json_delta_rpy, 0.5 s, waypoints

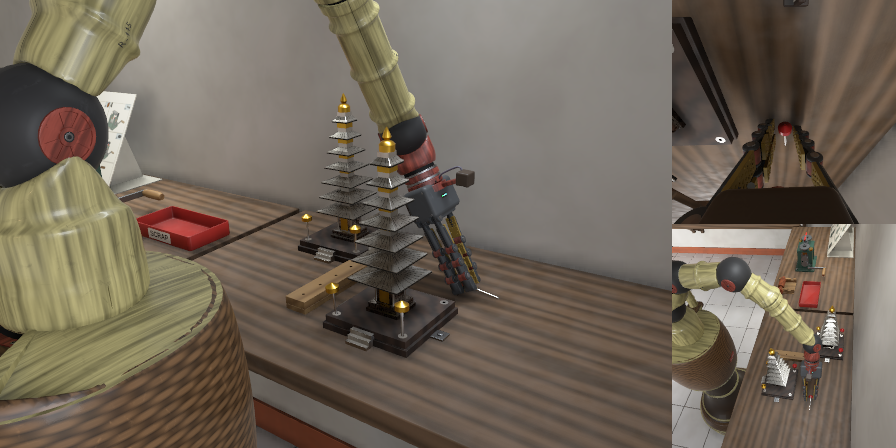R 652 -156 28, 1 -45 -89, 100 2 0, 28. Base. Camera -257 -604 514, 73 59 -35, 61 -79 -5

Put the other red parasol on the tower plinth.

{"arm": {"position": {"x": 2.3, "y": 0.2, "z": 11.0}, "rotation": {"roll": -0.1, "pitch": -0.3, "yaw": 0.0}, "grip": 0.00}}
